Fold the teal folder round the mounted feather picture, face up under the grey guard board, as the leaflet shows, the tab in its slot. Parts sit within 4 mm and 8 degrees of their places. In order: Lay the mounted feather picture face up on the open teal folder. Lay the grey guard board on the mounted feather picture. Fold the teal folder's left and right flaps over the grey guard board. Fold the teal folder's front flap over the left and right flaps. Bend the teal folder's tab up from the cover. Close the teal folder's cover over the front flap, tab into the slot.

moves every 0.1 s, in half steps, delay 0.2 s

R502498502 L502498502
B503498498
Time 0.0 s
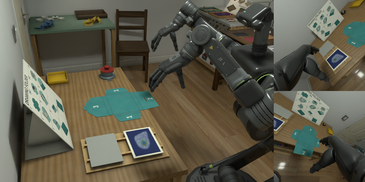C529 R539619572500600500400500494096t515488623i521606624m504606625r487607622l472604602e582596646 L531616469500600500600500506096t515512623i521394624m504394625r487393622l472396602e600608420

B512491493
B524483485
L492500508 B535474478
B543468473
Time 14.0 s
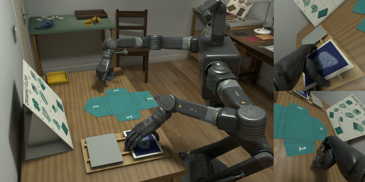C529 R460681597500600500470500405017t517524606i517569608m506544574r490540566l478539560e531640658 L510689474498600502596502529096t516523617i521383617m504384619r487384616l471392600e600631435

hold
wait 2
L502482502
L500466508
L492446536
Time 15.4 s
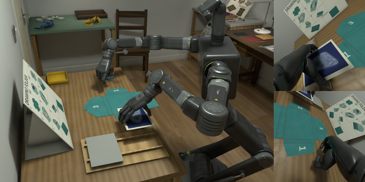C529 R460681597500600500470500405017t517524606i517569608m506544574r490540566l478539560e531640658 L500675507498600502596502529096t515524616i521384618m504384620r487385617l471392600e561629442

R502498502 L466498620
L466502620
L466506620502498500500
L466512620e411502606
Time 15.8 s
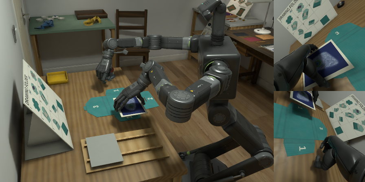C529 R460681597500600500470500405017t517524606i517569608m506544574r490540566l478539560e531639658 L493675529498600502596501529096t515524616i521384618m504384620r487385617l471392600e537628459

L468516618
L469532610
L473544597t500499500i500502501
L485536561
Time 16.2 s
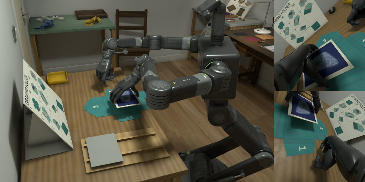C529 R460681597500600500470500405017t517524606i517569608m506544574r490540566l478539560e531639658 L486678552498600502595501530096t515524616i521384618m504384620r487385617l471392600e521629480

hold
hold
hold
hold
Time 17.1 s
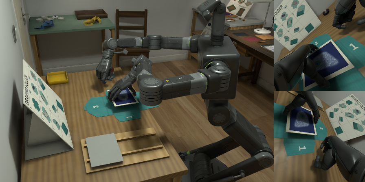C529 R460681597500600500470500405017t517524606i517569608m506544574r490540566l478539560e531639658 L484683559498600502595501530096t516524616i521384618m504384620r487385617l471392600e518632487

hold
L502516498
L500534498
L500538498498502500500e500514500
L500526498t498499500i500502501m500501500r501501501
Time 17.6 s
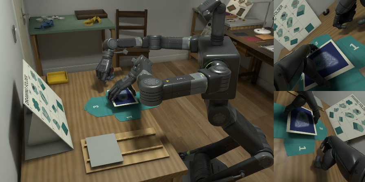C529 R460681597500600500470500405017t517524606i517569608m506544574r490540566l478539560e531639658 L484685559498600502595501530096t516524616i521384618m504384620r487385617l471392600e518634487

L502510500t499500500i500501500m500501500r500501500
Lt500501500i500499500m500499500r500500499
Lt501502499i500499499m500498499r500499499l500499499
Lt500502498i500498498m500497498r500498499l500498498
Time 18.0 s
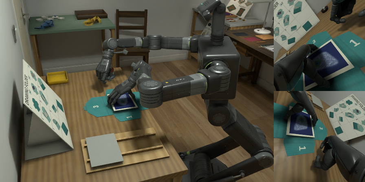C529 R460681597500600500470500405017t517524606i517569608m506544574r490540566l478539560e531639658 L484690559498600502596501529096t515524616i521384618m504384620r487384616l471392600e518635487

Lt500503498i500497497m500497497r500496498l500496497
Lt500502499m500496497r500495497l500493494
Lr500496497l500491492
Lt499500500i500499500l500494494
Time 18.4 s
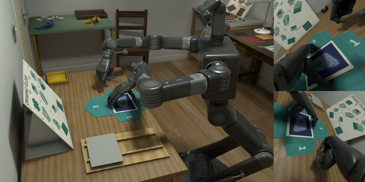C529 R460681597500600500470500405017t517524606i517569608m506544574r490540566l478539560e531639658 L484690559498600502596501529096t516526615i521381615m504381617r487381614l471389598e518635487

Ll500497497
hold
Ll500501501
hold
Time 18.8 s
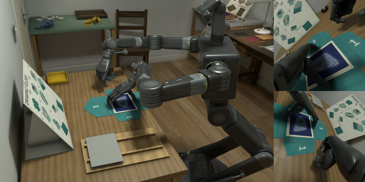C529 R460681597500600500470500405017t517524606i517569608m506544574r490540566l478539560e531639658 L484690559498600502596501529096t515527614i521379615m504379616r487378612l471383592e518635487

hold
L502480500t500504497i500496497m500496497r500496497l500497497
L502458496
L497434470
L493428440t500501499l500499499
L490436408e542466420
L489452392e555476405
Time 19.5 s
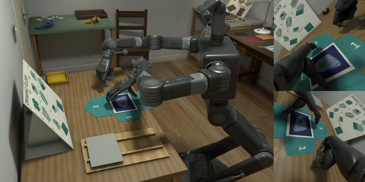C529 R460681597500600500470500405017t517524606i517569608m506544574r490540566l478539560e531639658 L483682556498600502596502529096t515531611i521376612m504375613r487375609l471380589e520630482

L486466385l500499500e564486407
L484474383e570494411
L484480383l500499499e574498416
L486486383e576502424
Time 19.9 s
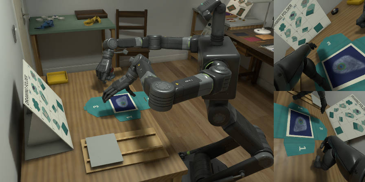C529 R460681597500600500470500405017t517524606i517569608m506544574r490540566l478539560e531639658 L480673535498600502596501529096t515532611i521375612m504375613r487374609l471379588e532627464

L486488383e577504432
L484490383e575508440
L484494383e574508448
L484496383e570506457
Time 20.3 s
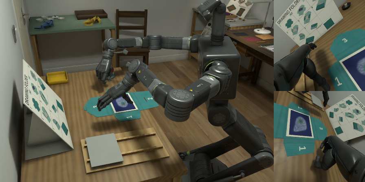C529 R460681597500600500470500405017t517524606i517569608m506544574r490540566l478539560e531640658 L477671512498600502596501529096t515532611i521375612m504375613r487374609l471379589e547627450

L484498381
L486502381
L486506383
L486512383
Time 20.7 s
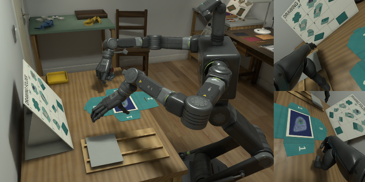C529 R460681597500600500470500405017t517524606i517569608m506544574r490540566l478539560e531639658 L474671489498600502596501529096t515532611i521375612m504375613r487374609l471379589e560629443

L487524391
L487534401
L493526436
L499510472
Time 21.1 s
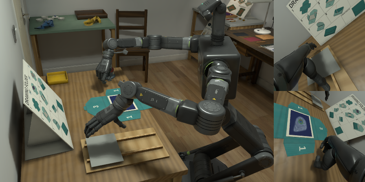C529 R460681597500600500470500405017t517524606i517569608m506544574r490540566l478539560e531639658 L470675467498600502596501529096t515532611i521375612m504375613r487374609l471379589e567631440

L502498500
hold
hold
hold
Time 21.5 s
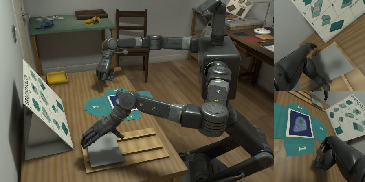C529 R460681597500600500470500405017t517524606i517569608m506544574r490540566l478539560e531639658 L470678461498600502596501529096t515532611i521375612m504375613r487374609l471379589e569631439

hold
hold
L502496504
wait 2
L502496502
hold
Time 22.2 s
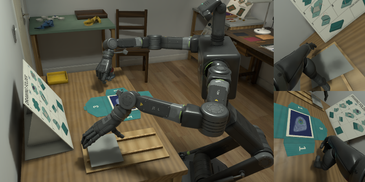C529 R460681597500600500470500405017t517524606i517569608m506544574r490540566l478539560e531639658 L470678462498600502596501529096t515532611i521375612m504375613r487374609l471379589e568631439

L502512502
L502542500
L504560500
L502554500
L502532502
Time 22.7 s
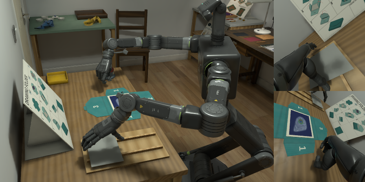C529 R460681597500600500470500405017t517524606i517569608m506544574r490540566l478539560e531639658 L470684461498600502596501529096t515532611i521375612m504375613r487374609l471379589e568632439

L502512502
hold
hold
Lt500495504i500507505m500506505r500506504l501506506
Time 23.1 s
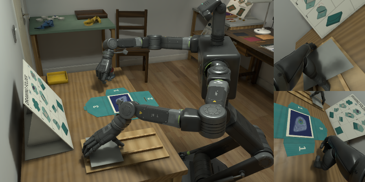C529 R460681597500600500470500405017t517524606i517569608m506544574r490540566l478539560e531639658 L470689461498600502596501529096t515532611i521375612m504375613r487374609l471379589e568633439

Lt500490507i500513509m500512509r500511508l501511510
Lt500489507i500513509m500513509r500512509l501512510
Lt500492505i500506504m500506504r500511507l500505504
Lt500501500m500501500r500503502l500504503
Lt500501498i500506502m500501499l500503502
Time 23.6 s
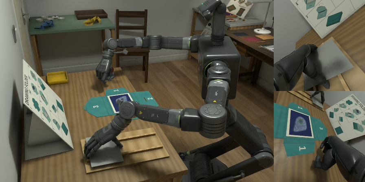C529 R460681597500600500470500405017t517524606i517569608m506544574r490540566l478539560e531639658 L470688461498600502596502529096t515525616i521384619m504385621r487384617l472391599e568633439

Lt500499499
Lt500495502i500507503m500504502l500503502
Lt499494503m500504502l500502502
Lt499496502
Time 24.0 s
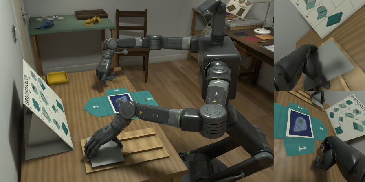C529 R460681597500600500470500405017t517524606i517569608m506544574r490540566l478539560e531639658 L470689461498600502596502529096t515526615i521386619m504386621r487386618l472394601e568633439

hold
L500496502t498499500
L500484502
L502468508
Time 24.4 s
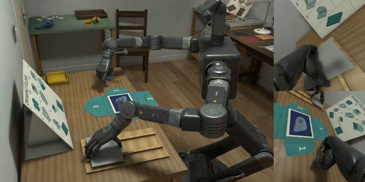C529 R460681597500600500470500405017t517524606i517569608m506544574r490540566l478539560e531639658 L470688461498600502596502529096t516523617i521384619m504386622r487385617l472398603e568633439

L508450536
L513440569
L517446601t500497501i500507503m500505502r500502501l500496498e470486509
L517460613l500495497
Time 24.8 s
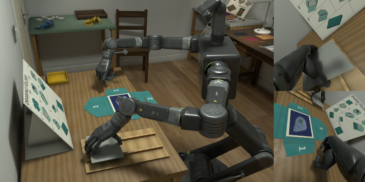C529 R460681597500600500470500405017t517524606i517569608m506544574r490540566l478539560e531639658 L470683465498600502596501529096t514523617i521390622m504389622r487386618l472398603e568632440

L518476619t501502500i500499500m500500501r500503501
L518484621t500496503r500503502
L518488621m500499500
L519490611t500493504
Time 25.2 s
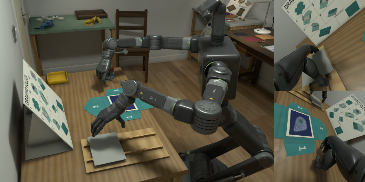C529 R460681597500600500470500405017t517524606i517569608m506544574r490540566l478539560e531640658 L473676486498600502596502529096t515522618i521392623m504391624r487388619l472393601e559630443

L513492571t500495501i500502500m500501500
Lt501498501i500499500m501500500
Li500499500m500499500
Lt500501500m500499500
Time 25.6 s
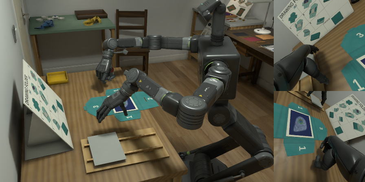C529 R459681597500600500470500405017t517524606i517569608m506544574r490540566l478539560e531640658 L476674504498600501596502529096t515515621i521393623m504391624r487390620l472393600e551630448

L501496484t500506496i500495496m500494496r500494496l500496497
L495494448t500510494i500491494m500490493r500491493l500493495
L492494414500498500500t500515491i500487491m500489492r500487491l499489491
L491496394t499511493i500488492m500490493r500490493
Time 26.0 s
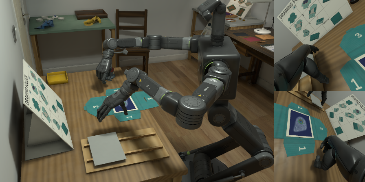C529 R460681597500600500470500405017t517524606i517569608m506544574r490540566l478539560e531640658 L476674502498600502596501529096t515518620i521389621m504388622r487387618l472391599e553630446

L493498394m500493495r500493495
L491500394500498500500t500502498l499496495
L491506396
L491514398500496502500
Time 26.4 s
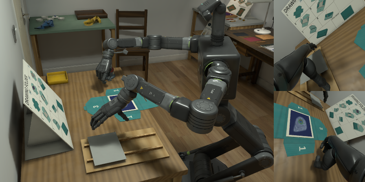C529 R460681597500600500470500405017t517524606i517569608m506544574r490540566l478539560e531640658 L474674482498600502595501530096t515531612i521375612m504375613r487375610l471382591e564631441

L494516416
L498510454
hold
L502496502
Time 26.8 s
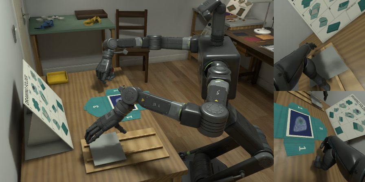C529 R460681597500600500470500405017t517524606i517569608m506544574r490540566l478539560e531640658 L472677465498600502595501532096t515532611i521375612m504375613r487374609l471381591e569631439

L502496502
L502500502
L502524502
L502552502
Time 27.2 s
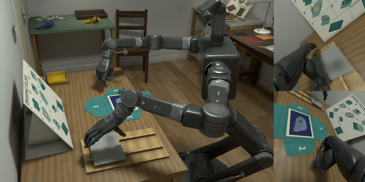C529 R460681597500600500470500405017t517524606i517569608m506544574r490540566l478539560e531640658 L472677463498600502595502532096t515532611i521375612m504375613r487374609l471381591e570631439

L502560502
L502546502
L502524502
hold
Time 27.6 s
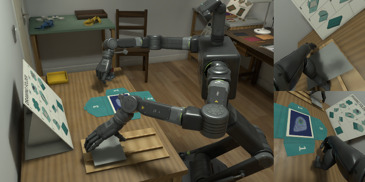C529 R460681597500600500470500405017t517524606i517569608m506544574r490540566l478539560e531640658 L472686463498600502595501532096t515532611i521375612m504375613r487374609l471381591e569633439

hold
Lt500497502i500504503m500503502r500502502l500503503
Lt500492505i500510507m500508506r500508506l501508507
Lt500488508i500514509m500512509r500512509l500511509
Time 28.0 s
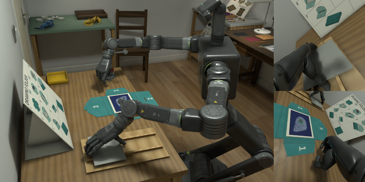C529 R460681597500600500470500405017t517524606i517569608m506544574r490540566l478539560e531640658 L472689463498600502595502532096t515531611i521375612m504375613r487374609l471381591e569633439

Lt500490506i500512508m500512508r500513508l500505504
Lt500497502i500501500m500500499r500506504
Lt500501498i500502500m500497497r500502501
Lt499500499
